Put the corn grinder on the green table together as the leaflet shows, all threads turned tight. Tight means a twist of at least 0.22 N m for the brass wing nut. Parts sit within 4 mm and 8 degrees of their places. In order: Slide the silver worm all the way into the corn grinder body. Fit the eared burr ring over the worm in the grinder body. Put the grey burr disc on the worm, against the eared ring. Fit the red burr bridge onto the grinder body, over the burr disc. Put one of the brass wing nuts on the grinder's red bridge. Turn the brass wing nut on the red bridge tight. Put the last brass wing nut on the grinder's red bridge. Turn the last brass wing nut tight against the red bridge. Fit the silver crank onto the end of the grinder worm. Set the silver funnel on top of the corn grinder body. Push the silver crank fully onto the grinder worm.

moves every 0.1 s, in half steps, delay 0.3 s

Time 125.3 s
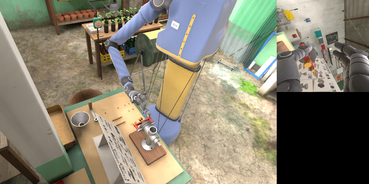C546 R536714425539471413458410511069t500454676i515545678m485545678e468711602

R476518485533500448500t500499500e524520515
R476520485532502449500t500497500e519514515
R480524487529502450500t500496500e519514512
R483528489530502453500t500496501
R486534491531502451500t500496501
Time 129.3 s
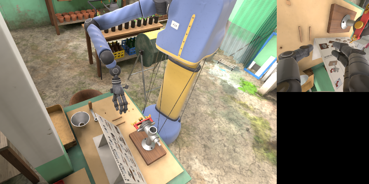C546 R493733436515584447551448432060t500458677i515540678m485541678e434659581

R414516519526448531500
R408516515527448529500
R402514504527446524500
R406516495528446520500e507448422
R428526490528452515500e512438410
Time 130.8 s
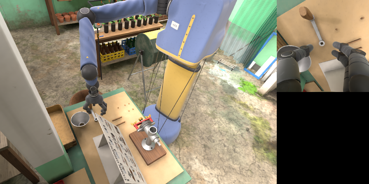C546 R452748441500600500600500505060t500458677i515540678m485541678e434624541

R495566492t500505500i500495500m500495500
R496562495t500505500i500494500m500495500
R498556499t500505500i500494500m500495500
R502544501t500505500i500494500m500495500
R502524501t500505500i500494500m500495500
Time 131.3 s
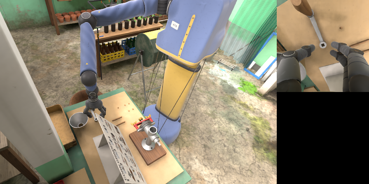C546 R451759439500600500600500505047t500464677i515534678m485534678e436630538

Rt500505500i500494500m500495500
Rt500505500i500495500m500495500
Rt500505500i500495500m500495500
Rt500505500i500495500m500495500
Rt500505500i500495500m500495500
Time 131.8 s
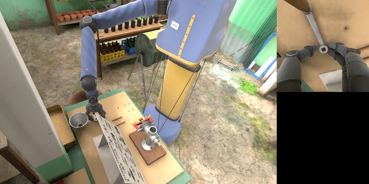C546 R451767439500600500600500505032t500472677i515526678m485527678e438636537

Rt500505500i500495500m500495500
Rt500505500i500495500m500495500
Rt500502500i500495500m500495500
Rt500505498i500497499m500496499
Rt500513494i500491496m500491496
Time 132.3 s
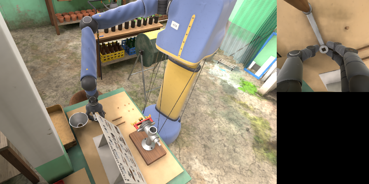C546 R451767438500600500600500505019t500479677i515520678m485520678e438636537

Rt500521491i500486494m500485494
Rt500522490i500484493m500484493
Rm500483494
R504494500
R504478500
R503462499
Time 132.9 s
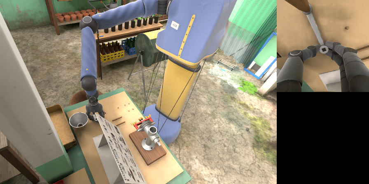C546 R451767438500600500600500505014t500482676i515517678m485518678e438636537

R503454499
R503458502
R504472500
R503486499
R503494499
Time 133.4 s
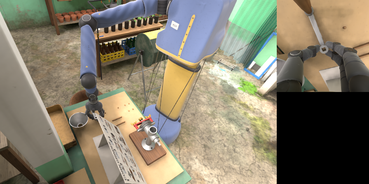C546 R451762438500600499600500505013t500482676i515517677m485518677e437633538

hold
hold
R503492499
R503472499498502506500
R502444497494506510500e489470517
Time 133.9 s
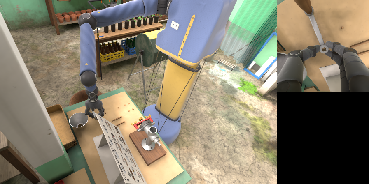C546 R451759439500600499600500505013t500482676i515517677m485518677e436632539

R503414488483512515500e483456527
R501392479475518520500
R502384468473520523500
R501384461472522525500
R505386456471522527500
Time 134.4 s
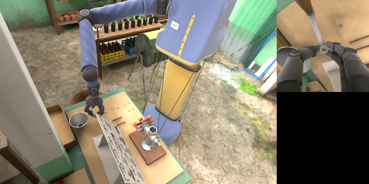C546 R450749437494600493600506501013t500482676i515517677m485518677e434626543

R505388456472522529500e501452484
R506390457473520528500e506450473
R506386454474520526500e511452467
R505388456477518521500e514456466
R504392457477516518500e514452466
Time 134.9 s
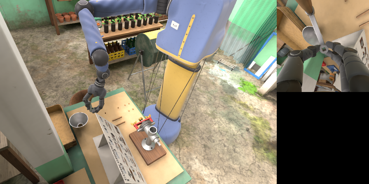C546 R449720427468590471594526477013t500482676i515517677m485518677e432614545

R505422470479514515500e515450472
R505446482483510513500e515448476
R502466489490506508500e509462489
Re504486493
hold
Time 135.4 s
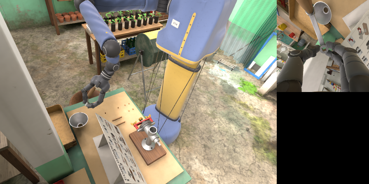C546 R449694415448575459583534456013t500482676i515517678m485518677e435600537

hold
hold
B500502499
B499505498
B498508497
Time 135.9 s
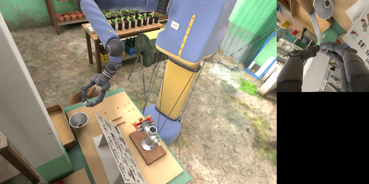C546 R449690414444571457581534452013t500482676i515517678m485518677e437595535

B496512495
B496516493
B495519492
B494523491
B493526489
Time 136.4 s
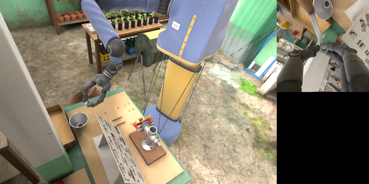C546 R450690414444571457581534452013t500482676i515517677m485518677e439595535

B493530487
B492533486
B491536485
B490539484
B489543483
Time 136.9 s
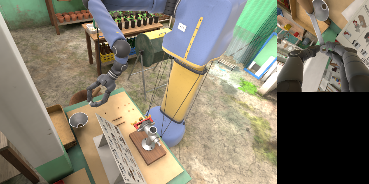C546 R456690414443571460579534449013t500482676i515517677m485518677e450595536

B488545481
B488548480
B487552479
B487554478
B486556477
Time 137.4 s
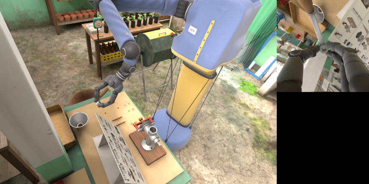C546 R466690414440571463575534444013t500482676i515517678m485518677e467595536

B486558476
B485561475
B485563474
B484566473
B484567472
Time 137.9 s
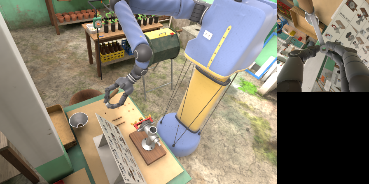C546 R480690413437571468571534438013t500482676i515517678m485518677e491595534

B484568471
B483570471
B483572471
B483573470
B482575469
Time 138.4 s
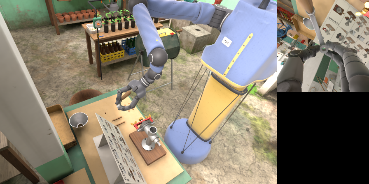C546 R496690410435571475564534431013t500482676i515517677m485518677e519595529

B482574469
B482576469
B482576468
B482577468
B482577468
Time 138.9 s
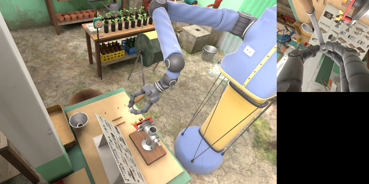C546 R514690405432571482556534425013t500482676i515517677m485518677e550595521

B482578468
B482577468
B481577468
B481576469
B482576469
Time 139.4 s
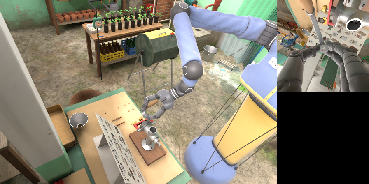C546 R532690397431571490547534419013t500482676i515517677m485518677e581595509

B483575469
B483574469
B482573470
B483571471
B483570471
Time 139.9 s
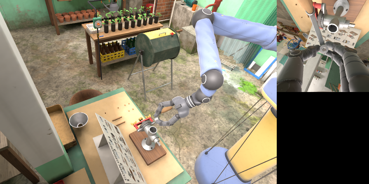C546 R549690388430571498537534414013t500482676i515517677m485518677e611595493

B484569471
B484567472
B484565473
B484564474
B485561475
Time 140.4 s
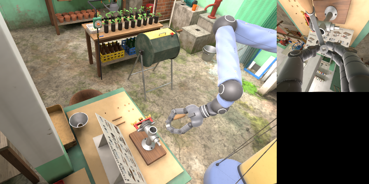C546 R563690378430571506528534410013t500482676i515517678m485518677e636595475

B486558476
R503496499 B487556477
B487554478
B487551479
B488548480
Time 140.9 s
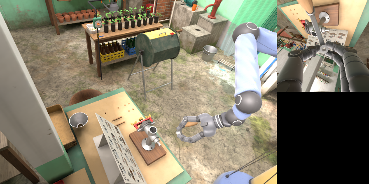C546 R575690367431571512519534408013t500482676i515517677m485518677e657595457

B489545481
B490542482
B490540484
B491536485
B492532487
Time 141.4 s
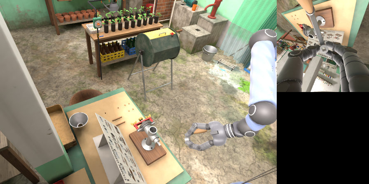C546 R584689358432571518512534407013t500482676i515517677m485518677e672595442

B492529488
B493526489
B494522491
B495519492
B496516493
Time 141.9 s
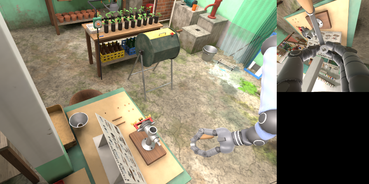C546 R589690351433571521507534406013t500482676i515517677m485518677e682595430

B497512495
B498508497
B499504498
hold
hold
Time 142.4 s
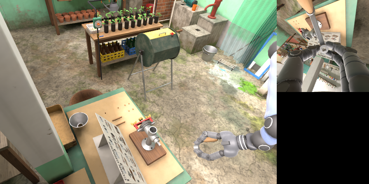C546 R592690348434571523504534406013t500482676i515517677m485518677e687595424

hold
hold
hold
R498498492500510507500e490492482
R492500490496520517500
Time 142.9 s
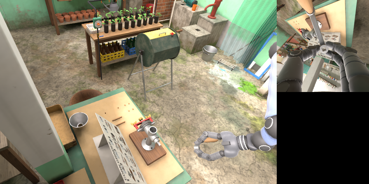C546 R592690348434571523504534406013t500482676i515517677m485518677e688595423

R475506479495522530500e471518453
R459516471493520541500e468538449
R449522465492512547500e470550457
R443524466491506548500e481550471
R447536476488506549500e486548477
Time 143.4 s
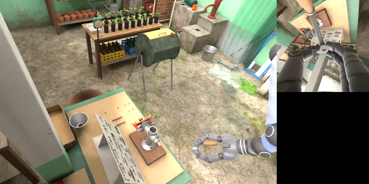C546 R590690346429564529490531406013t500482676i515517677m485518677e684595417

R452546493483510549500e484536473
R471564524478518545500
R484578547474526541500
R493572548473530531500
R495560535475530524500
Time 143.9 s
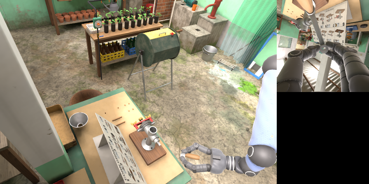C546 R574699340411533532470512405013t500482676i515517677m485518678e678608407

R495550523481532519500
R494546510483534515500
R492540502484536514500
R486536496485538516500
R482538495487542517500
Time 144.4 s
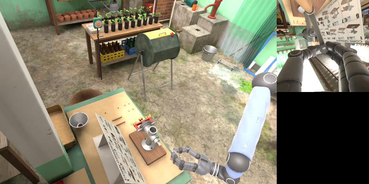C546 R571716351416518551446482418013t500482676i515517677m485518678e681637407

R476534504488540519500
R472530518491536518500
R472516529495524516500
R475506532497514512500
R485498524
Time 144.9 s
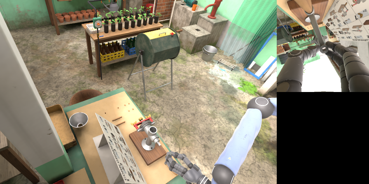C546 R566727353437516576425463445013t500482676i515517677m485518678e683665391

hold
hold
R502494497499500502500
hold
hold
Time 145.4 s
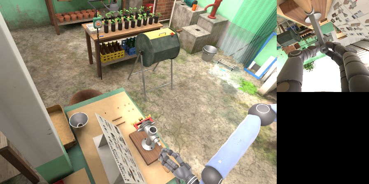C546 R561730360446513583422456456013t500482676i515517677m485518678e681666383

R497498505502502501500
R492500516502504504500
R487502520504504505500
R488500519502504504500
R493498515
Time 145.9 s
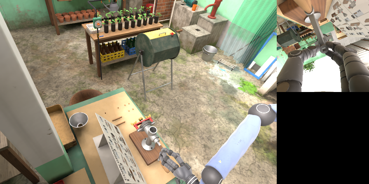C546 R561730360446513583422455456013t500482676i515517677m485518678e681666383

R496498514
R497496508
hold
hold
hold
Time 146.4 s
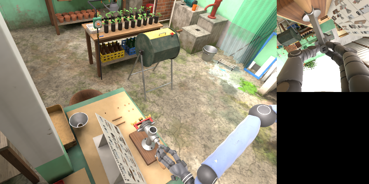C546 R558731365448510585422453458013t500482676i515517677m485518678e680665381

hold
hold
R504494498
hold
hold
hold
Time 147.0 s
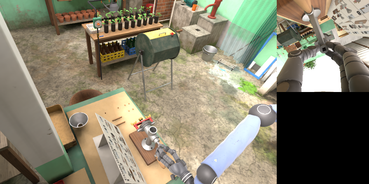C546 R558731366448510585422453458013t500482676i515517677m485518678e680664381

R496494510
R490494520501500498500
R490494520506500490500
R496496507511500483500
R501494498509500486500
hold
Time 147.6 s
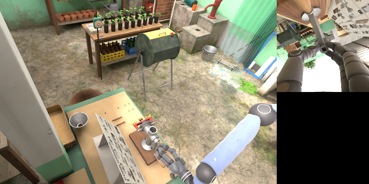C546 R557731368448510585422454458013t500482676i515517677m485518678e680664382

hold
hold
Rt500515494i500488495m500487495
Rt500505499i500496499m500496499
Rt500499500i500501500m500501500
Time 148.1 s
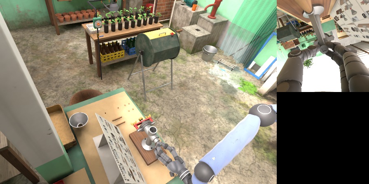C546 R556731369449510585419463455013t500482676i515517677m485518678e679663380

Rt500498500i500502500m500502500
Rt500498499i500504500m500504500
Rt500497499i500504500m500505500
Rt500488499i500513500m500512500
Rt500485500i500515500m500512500
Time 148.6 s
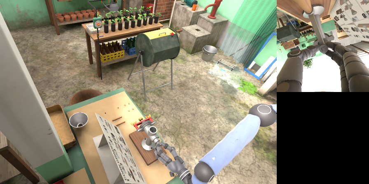C546 R556731369449510585419463455018t500478677i515519678m485519678e679663380

Rt500490500i500510500
hold
hold
hold
R512498481
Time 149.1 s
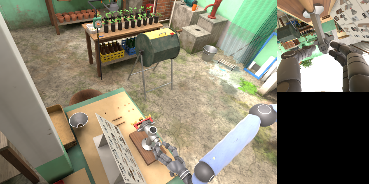C546 R556731369449510585419463455045t500465676i515533678m485532678e679663380

R522500469
R532508473
R537516490
R532520506
R521516511
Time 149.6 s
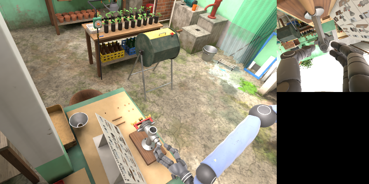C546 R558731365449510585419463455046t500465676i515534678m485533678e680665380

R509508508
R502502504
R499496502
hold
hold
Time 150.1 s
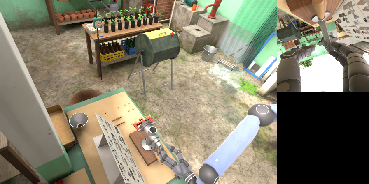C546 R564735367449510585419463455046t500465676i515534678m485533678e683668384

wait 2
R510496485t500495500i500505500m500506500
R521496471499500502500t500487500i500513500m500517500
R538490451491500506500t500479500i500521500m500523500
R554480449483500513500t500475500i500526500m500526500
R564462481473502521500t500476500i500526500m500524500
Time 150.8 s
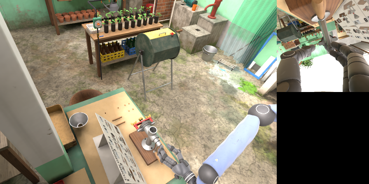C546 R564735367449510585419463455048t500464676i515534678m485534678e683668384

R567442528464502527500t500483500
R569432556461498532500
R568432560461494535500
R570434558461494535500e566476627
R564434555460496534500e570478618
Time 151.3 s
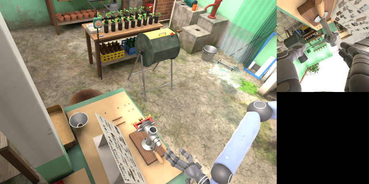C546 R577729361447520583425444465114t500431676i515568678m485568678e691673399

R553444543464500527500e563482595
R539458532471502519500e548488566
R520474517484502511500e528494534
Re510496514
R501496498
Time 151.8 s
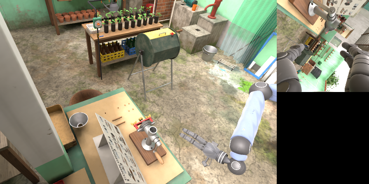C546 R593713375437531571446417488120t500428676i515570678m485571678e708668430

hold
hold
hold
hold
B501498501
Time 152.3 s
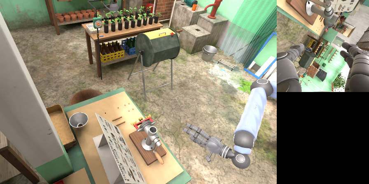C546 R596710378436533569450414495120t500428676i515570678m485571678e712668435

B503494502
B505490503
B506487504
B508484504
B510480505
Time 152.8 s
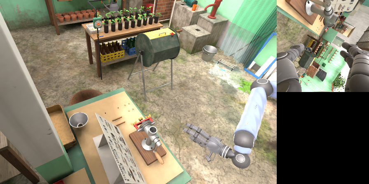C546 R595710378436533569450414494120t500428676i515570678m485571678e711667436

B511477506
B512474507
B514471508
B516468509
B517466510
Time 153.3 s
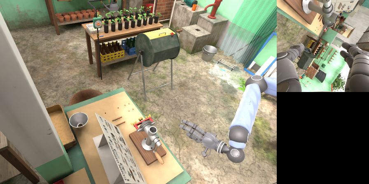C546 R591710384434533568450414493120t500428676i515570678m485571678e706667444

B518463511
B519460511
B521457512
B522455512
B523453513
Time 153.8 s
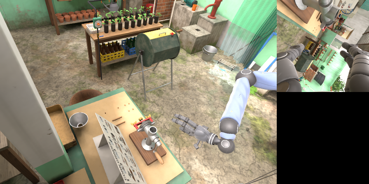C546 R582710395432533566450414492120t500428676i515570678m485571678e695667458

B524451514
B524450514
B525449514
B526447514
B527446515
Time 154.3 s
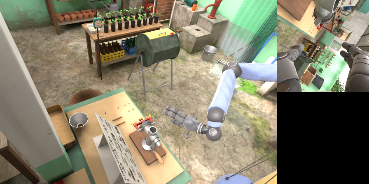C546 R569710409429533563451414490120t500428676i515570678m485571678e679667478

B527445516
B528444516
B528444515
B528443515
B528443516
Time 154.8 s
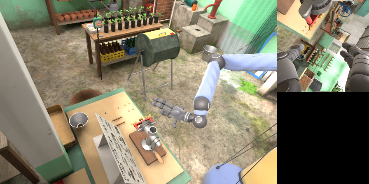C546 R553710425426533559451414487120t500428676i515570678m485571678e659667499

B528443516
B528444516
B527445515
B527445515
B526446515
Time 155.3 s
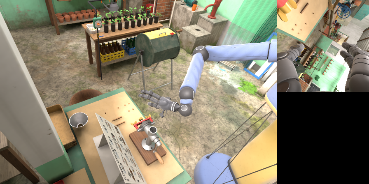C546 R535710441423533554452414484120t500428676i515570678m485571678e636667522

B526447515
B525449515
B525451514
B524452513
B523454512
